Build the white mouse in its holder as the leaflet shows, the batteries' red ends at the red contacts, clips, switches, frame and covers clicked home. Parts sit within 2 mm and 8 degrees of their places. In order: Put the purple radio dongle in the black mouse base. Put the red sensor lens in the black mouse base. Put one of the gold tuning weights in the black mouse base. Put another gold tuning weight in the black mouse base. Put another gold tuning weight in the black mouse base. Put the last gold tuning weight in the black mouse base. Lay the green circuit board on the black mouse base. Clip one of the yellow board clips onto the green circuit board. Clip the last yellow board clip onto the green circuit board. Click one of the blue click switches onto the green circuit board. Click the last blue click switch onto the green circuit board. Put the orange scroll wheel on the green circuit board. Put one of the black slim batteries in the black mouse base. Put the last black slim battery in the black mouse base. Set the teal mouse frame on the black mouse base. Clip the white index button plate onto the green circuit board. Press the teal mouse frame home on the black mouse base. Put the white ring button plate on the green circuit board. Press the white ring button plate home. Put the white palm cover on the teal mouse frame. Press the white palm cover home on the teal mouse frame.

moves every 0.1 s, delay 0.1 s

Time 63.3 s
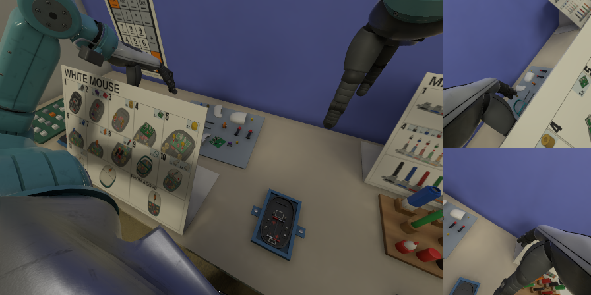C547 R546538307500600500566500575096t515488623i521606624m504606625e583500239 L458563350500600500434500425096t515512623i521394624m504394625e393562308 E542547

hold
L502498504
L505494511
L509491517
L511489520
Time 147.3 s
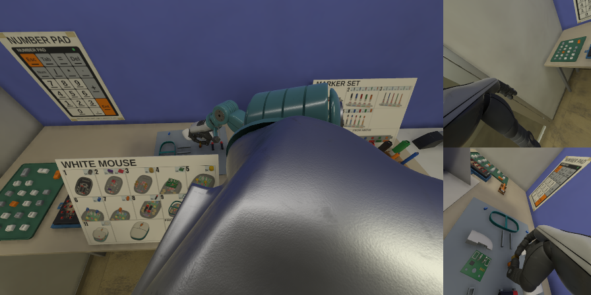C551 R481645370498600501407498537001t518534606i519556608m506545563e554603316 L377556156500600500594500465096t515512623i521394624m504394625e444550110 E431551

R547498460500492500500
R548500460499492500500
R548502460499493500500
R547503460500493500500e530472455
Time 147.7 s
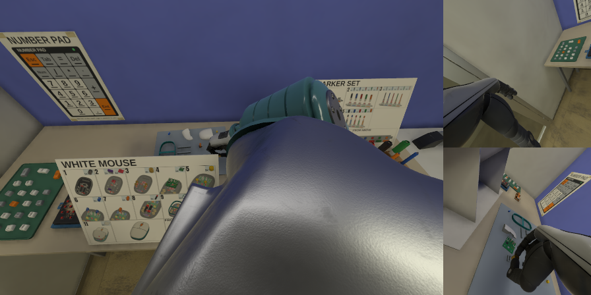C551 R501644353498600501403498526001t518534606i519556608m506545563e573595300 L377556156500600500594500465096t515512623i521394624m504394625e444550110 E431551

R547505460500492501500e525470455
R547507460499492501500e520468458
R547508461499493500500e515469459
R546508461500493500500
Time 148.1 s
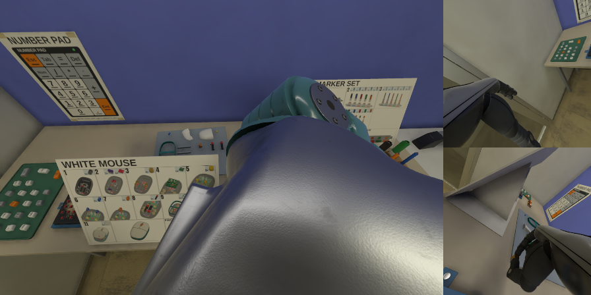C551 R521647336497600501401497515001t518534606i519556608m506545563e585582280 L377557156500600500594500465096t515512623i521394624m504394625e444551110 E431551

R546509461500492500500
R546509461500492500500e497481463
R544509463500492500500e489492463
R539508467500493500500e487497470
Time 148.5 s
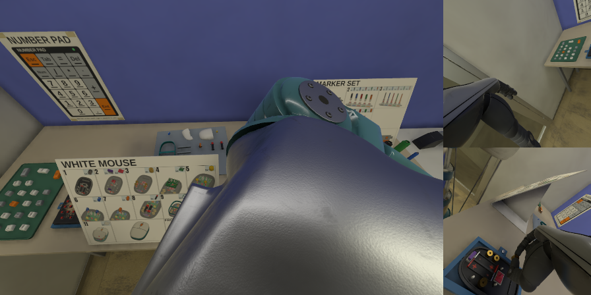C551 R541650319496600502400496504001t518534606i519556608m506545563e587571263 L377556156500600500594500465096t515512623i521394624m504394625e444550110 E431551

R528510476499495500500e491499482
R515514487e498501498
R505513496e502501504
R502507499
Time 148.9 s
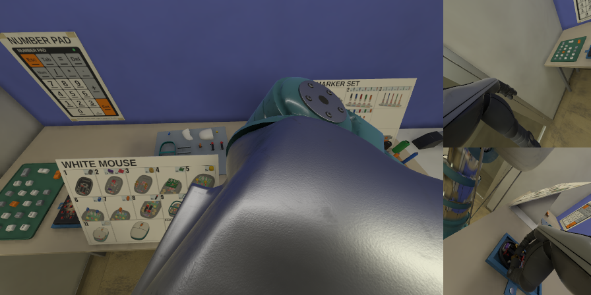C551 R551655311496600501400496499001t518534606i519556608m506545563e583570255 L377557156500600500594500465096t515512623i521394624m504394625e444550110 E431551

hold
hold
hold
hold
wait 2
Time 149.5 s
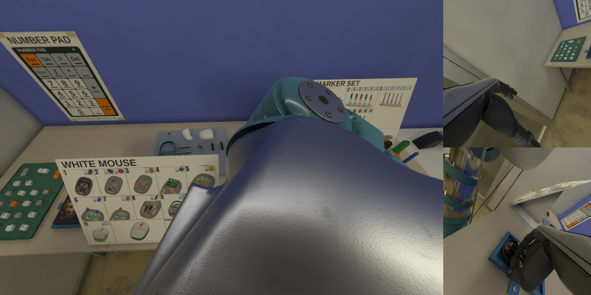C551 R552656310496600501400496499001t518534606i519556608m506545563e583570256 L377556156500600500594500465096t515512623i521394624m504394625e444550110 E431551

R499501501501499500500
R499502501502499500500
R499503501
R500504500e502499503
R500504500e503498504
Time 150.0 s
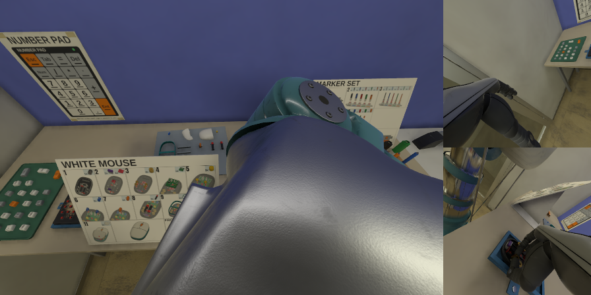C551 R551657311496600502400496498001t518534606i519556608m506545563e583571255 L377556156500600500594500465096t515512623i521394624m504394625e444550110 E431551

R500504500e502499503
hold
R500501500
hold
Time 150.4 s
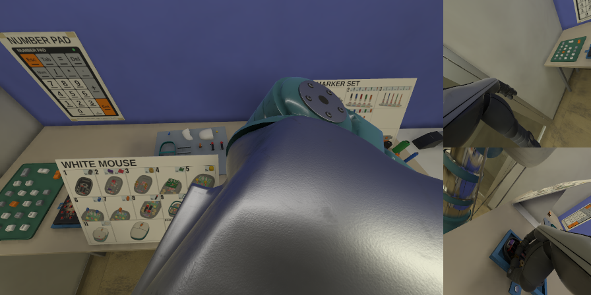C551 R551658311496600502400496498001t518534606i519556608m506545563e584571257 L377556156500600500594500465096t515512623i521394624m504394625e444550110 E431551

hold
Rt500503499i500496499
Rt500501500i500499500
Rt500499500i500501500
Rt500498500i500501499
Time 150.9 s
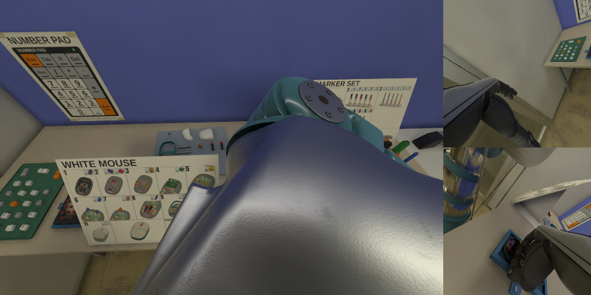C551 R551658311496600502400496498001t518534606i519557608m506545563e584571257 L377557156500600500594500465096t515512623i521394624m504394625e444550110 E431551

Rt500497500i500502499
Rt500497500i500502499
Rt500495501i500504500
Rt500497500
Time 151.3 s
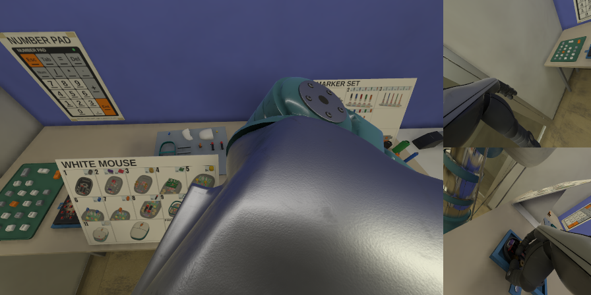C551 R551659311496600502400496498006t518531606i519559607m506545563e584571257 L377557156500600500594500465096t515512623i521394624m504394625e444550110 E431551

Ri500503500m500500501
Rt500501500i500502500m500499505
Ri499502500m500500506
Rm500500506
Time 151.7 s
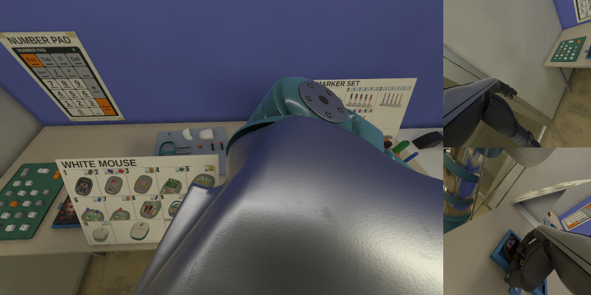C551 R551659311496600502400496498009t518529606i519562607m506544566e584571257 L377556156500600500594500465096t515512623i521394624m504394625e444550110 E431551

Rt500501500m500500504
hold
hold
hold
R499491500e497499493
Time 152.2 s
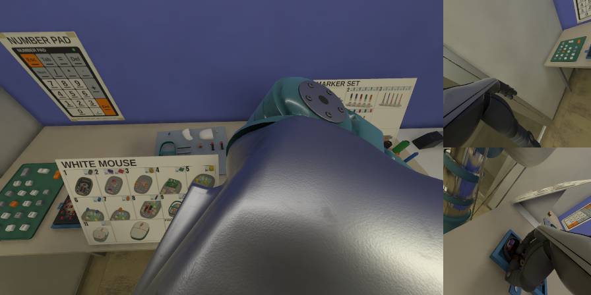C551 R551658311496600502400496498008t518530606i518563608m506544571e584571257 L377556156500600500594500465096t515512623i521394624m504394625e444550110 E431551

R496482502500499499500e497499494
R484483511500492499500m500500501e505500509
R471488520500485500500m500500502e515502535
R459491527499479500500m500500502e514513552
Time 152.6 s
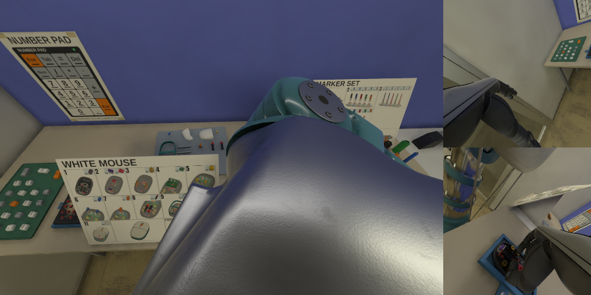C551 R547652314497600502401497490009t518530606i518564608m506544571e584570257 L377557157500600500594500465096t515512623i521394624m504394625e444550110 E431551

R453492531499476499500m500500502
R449492533500475499500m500500502
R449494533500475500500e486532569
R449496533500475500500e474534569
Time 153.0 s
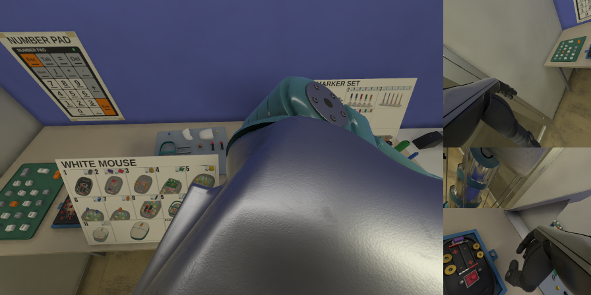C551 R526649327497600500410498456009t518530606i518564608m506543574e588577283 L377556156500600500594500465096t515512623i521394624m504394625e444550110 E431551

R449498533500475499500e469525573
R449500533500474499500e464513578
R449502533500474499500e456505576
R449504533500475500500
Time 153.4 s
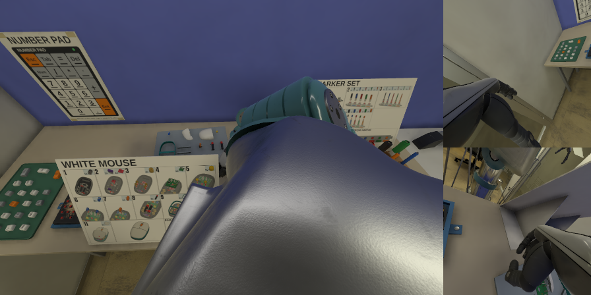C551 R504649341499600499434498425009t518530606i518564608m506544574e575588314 L377556156500600500594500465096t515512623i521394624m504394625e444550110 E431551

R451505532501475500500
R454505530501477500500
R459505527501480500500
R469503521501485500500
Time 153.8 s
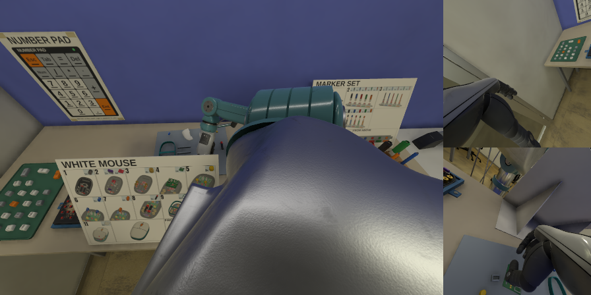C551 R484651354500600499464499407009t518530606i518564608m506544574e550589339 L377556156500600500594500465096t515512623i521394624m504394625e444550110 E431551

R479501514501490500500
R489500507501495500500
hold
hold
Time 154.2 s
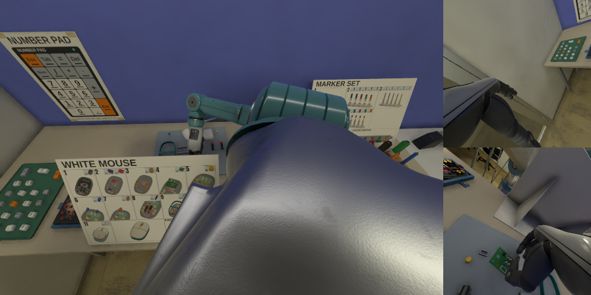C551 R476652359500600500477500403009t518530606i518564608m506544574e534589345 L377556156500600500594500465096t515512623i521394624m504394625e444550110 E431551

hold
hold
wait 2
R500506499t499497500i499503500
R501512499500499500500
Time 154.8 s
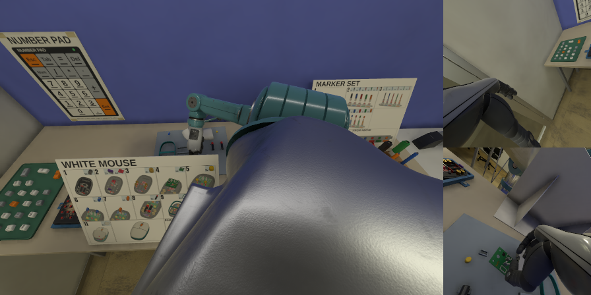C551 R476652359500600500476500403009t518530606i518564608m506544574e534589345 L377556156500600500594500465096t515512623i521394624m504394625e444550110 E431551

R501513500i500502500
R500512500t500499500
R500511500
R500510500
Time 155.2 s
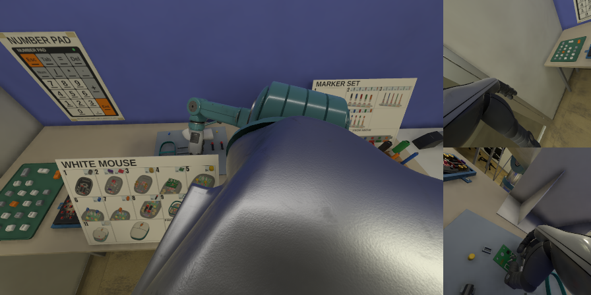C551 R477657359500600500477500403013t517527606i517567608m506544574e533591344 L377556156500600500594500465096t515512623i521394624m504394625e444550110 E431551

hold
hold
R500500500
hold
hold
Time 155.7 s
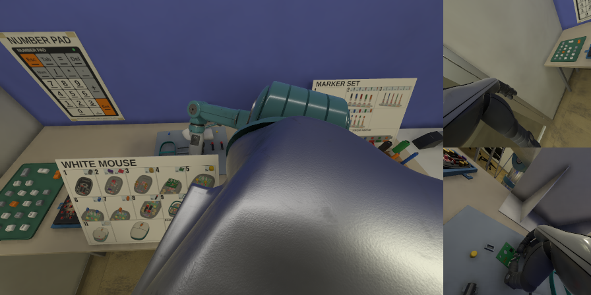C551 R477660359500600500477500403013t517527606i518567608m506544574e532592343 L377556156500600500594500465096t515512623i521394624m504394625e444550110 E431551

Rt500505500i500495500
hold
Ri500495500
Ri501495500
Rt500501500i500495500
